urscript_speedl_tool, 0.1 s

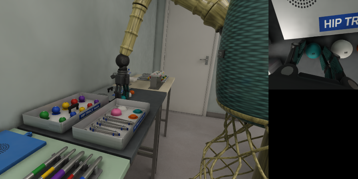R -67 301 961, 1 100 0, 67 0 74, 57. Base. Camera 320, 1 25 97, 100 -4 0

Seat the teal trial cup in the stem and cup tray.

speedl(in_tool([0.001, 0.001, 0.005, 0.00, 0.00, 0.00]), a=5)
rq_move(156)
set_base([0.000, 0.000, 0.00])
